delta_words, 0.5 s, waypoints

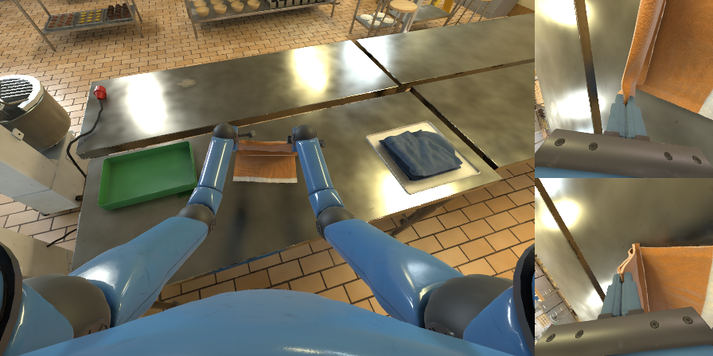R 123 717 643, -2 82 58, -2 58 -82, 5. L -141 718 652, 2 81 58, -2 58 -81, 5. Base. Head 0 57. Camera 855, 0 84 54, 100 0 0

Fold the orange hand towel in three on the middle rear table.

R down 22 near 40 tipaway 5 close 5 L right 1 down 22 near 41 tipaway 5 close 5 B500500500 E500500
